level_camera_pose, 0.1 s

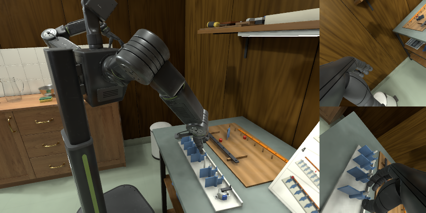R 151 440 632, 24 97 -3, 8 1 100, 26, tips 13 20 104, 20 58 105, 5 58 105, -9 34 55, -18 33 50. L -298 79 1290, 0 100 0, -99 0 -17, 81, tips 13 10 103, 18 -89 104, 3 -90 105, -11 -90 102, -24 -88 86. Camera 1310, -1 36 93, 100 4 0
R538610408524597497508501600026t500500500i500500500m500500500r500500500l500500500 L426520573500600500401500483081t500500500i500500500m500500500r500500500l500500500

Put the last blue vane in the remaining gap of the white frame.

R544603415524597501494501600026 L425520573500600499401500483081
